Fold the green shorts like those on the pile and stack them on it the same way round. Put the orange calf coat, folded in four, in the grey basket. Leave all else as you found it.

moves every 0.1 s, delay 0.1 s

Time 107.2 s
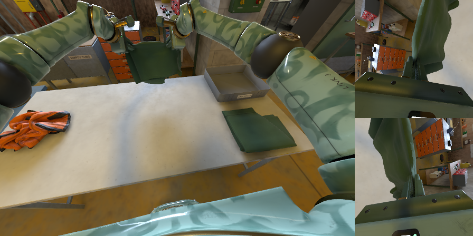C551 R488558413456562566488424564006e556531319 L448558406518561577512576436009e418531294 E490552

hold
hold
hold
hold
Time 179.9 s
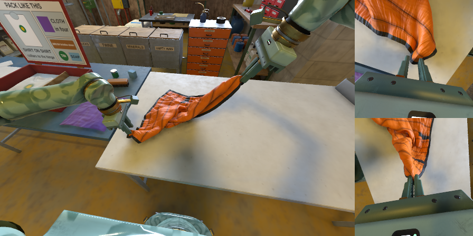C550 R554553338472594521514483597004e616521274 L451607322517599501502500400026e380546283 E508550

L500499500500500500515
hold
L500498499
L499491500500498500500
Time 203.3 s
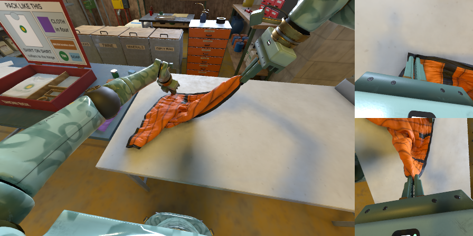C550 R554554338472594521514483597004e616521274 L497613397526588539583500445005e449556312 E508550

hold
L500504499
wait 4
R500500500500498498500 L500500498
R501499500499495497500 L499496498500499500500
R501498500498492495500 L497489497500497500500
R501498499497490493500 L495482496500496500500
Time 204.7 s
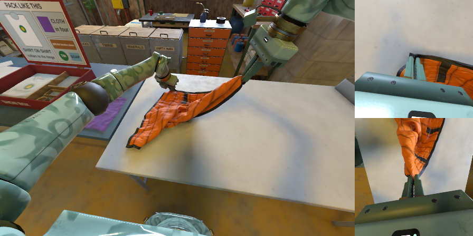C550 R555552338483598511492488599004e609514277 L494604394524588541586500450004e438552312 E508550

R502494499497488492500 L494474491500496500500
R502493499497488492500 L494474491499496500500
R503493499496489492500 L493473491499497500500
R503492499497488492500 L493473490500497500500
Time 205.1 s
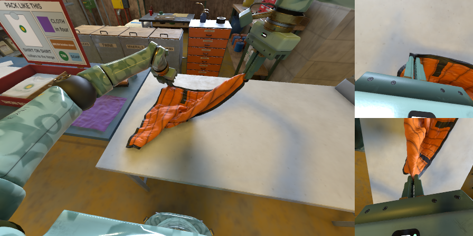C550 R556550338492600504474495596004e603508279 L492593390522588542589500454004e432547313 E508550

R502493499499488492500 L493473489500496500500
R502492500500488493500 L493474489500496500500
R503492501502487495500 L493474489500496500500
R504492501503487496500 L492474488500496500500
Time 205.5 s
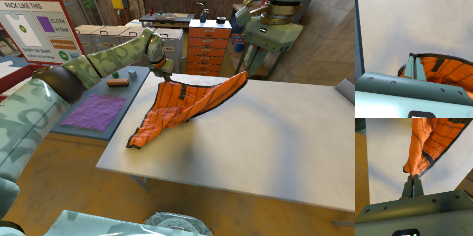C550 R557547338502600502458499591004e599504279 L489583386520588543591500459004e425541312 E508550

R504491501504488496500 L492474486499496500500
R503490501504488496500 L492474485499496500500
R503489501503489496500 L491475485500497500500
R504489500503489496500 L492475485500497500500
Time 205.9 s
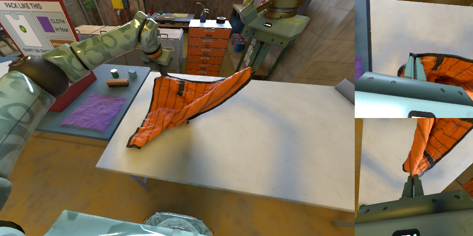C550 R559544339507599508442497582004e599500278 L485572380517588543593500464004e420535311 E508550

R504490500503489496500 L492475485500497500500
R504489501503489496500 L492475484500496501500
R504488501503489496500 L492475484500496501500
R504488501504489496500 L492475485499496500500
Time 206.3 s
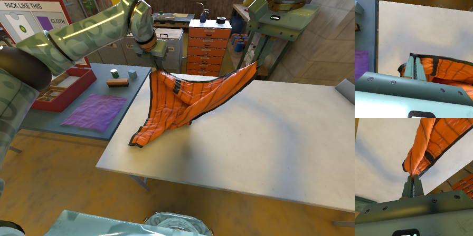C550 R560540339510599513432498573004e599498276 L482563375515588545594500467004e416531310 E508550

R504488500504489496500 L493475485499497500500
R504488500503489496500 L493474485500497500500
R504487500503488496500 L493474486500496500500
R503486501504488496500 L493473487500496500500
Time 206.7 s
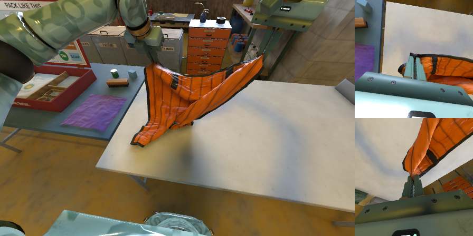C550 R562535340513597520421498561004e600495274 L479553369513588545596500472004e413524308 E508550

R503486501504488496500 L494473488500496500500
R503485500504489496500 L495473489501497500500
R503485500505491497500 L496473489501497500500
R503483501506492498500 L496471490502498500500
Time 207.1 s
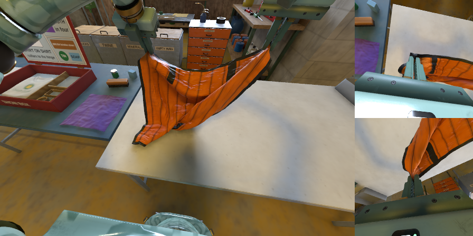C550 R563529340515595529411500546004e601492270 L476541364511588547597500477004e411516305 E508550

R503483501506492498500 L496471490502498499500
R503482500506492498500 L496471491503498499500
R502482500507492498500 L496471491503498500500
R503481500507492498500 L496471491503497500500
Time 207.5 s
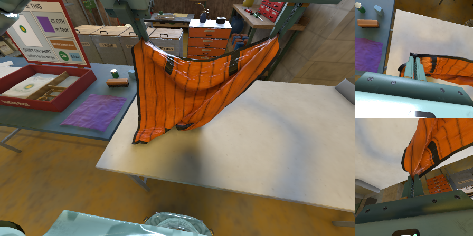C550 R565522341514591539407499535004e604491266 L475529360510586550598500480004e410510302 E508550

R503480501507492498500 L497470492502497499500e501488495
R503479501507491497500 L497470493503498499500
R502479501507491497500 L497470494503498500500
R502478500507491498500 L497471494503497500500
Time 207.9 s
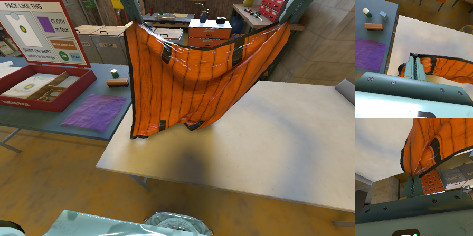C550 R566514342511586549403499524004e606489263 L473517357509584554598500482004e411504300 E508550

R502481500506493498500 L499476496
R501485500504495498500 L500482497502498499500
R500492500502497499500 L500490499
hold
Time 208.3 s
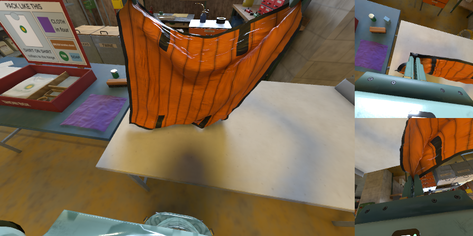C550 R566508342509582556401500516004e607489261 L473509356508583556599500485004e412500298 E508550

hold
hold
hold
hold
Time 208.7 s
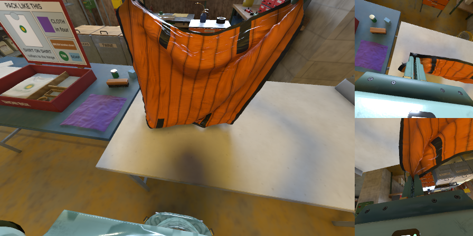C550 R566507342508582557401500515004e607489261 L473508356508582556599500486004e412500298 E508550

hold
hold
hold
hold
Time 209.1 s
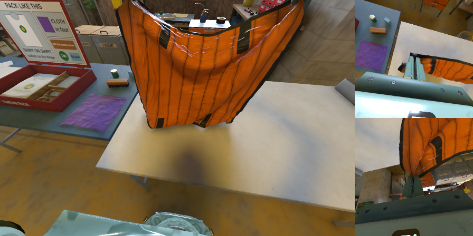C550 R566507342508582557401500515004e607489261 L473508356508582556599500486004e412500298 E508550

R500497499 L499498499
R499491498e499494498 L499491498e499490495
R499483497e497484495 L499482497501500500500e499479490
R499474496501500500500e495476493 L500474496e501471488
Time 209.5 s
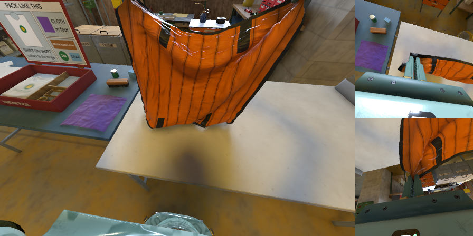C550 R566506342508582557401500515004e607488261 L473507356508582556599500486004e412499298 E508550

R500470497e493473492 L500471496e503469488
R500474499e494475494 L500474499e503472490
R501478500e495477495 L500478500e503475492
R500480500e496478496 L500480500e503477493
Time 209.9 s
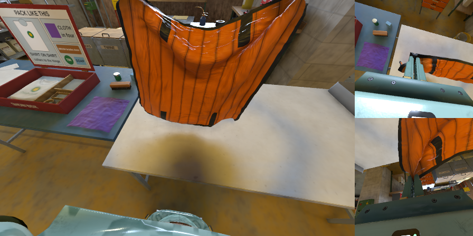C550 R567504346508582557401500515004e604485262 L473505360508582557599500485004e414494297 E508550

R500481500e496479497 L500480500e502478494
R500480500e496478497 L500480500e502477494
R500483501e497479497 L500484501e501478494
R500491502e498485499 L500490501e500483496
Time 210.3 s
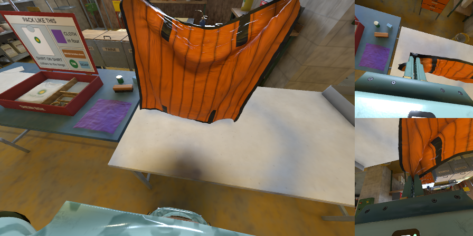C550 R567505350508582557401500515004e603486264 L474506364508582557599500485004e415494298 E508550

L500497501
R500501500499499500500
hold
R500498499
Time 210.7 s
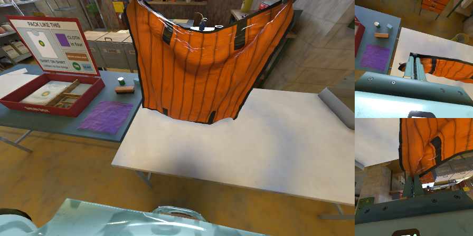C550 R568508352508582556401500515004e603487266 L474509366509582557599500485004e415495299 E508550

hold
hold
hold
hold
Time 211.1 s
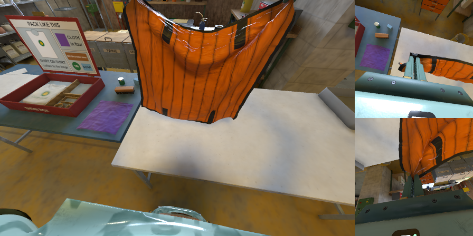C550 R568507352508582556401500514004e603487266 L474508366509582557599500485004e415495299 E508550

hold
E498496
E488478
E476454
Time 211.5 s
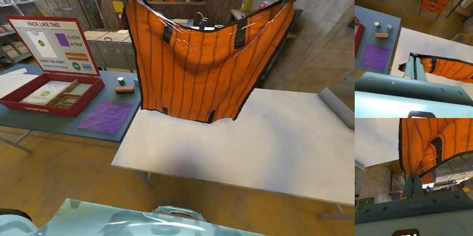C549 R567508352508582556401500514004e603487266 L474508366508582557599500486004e415495298 E508550

E467438
E470444
hold
hold
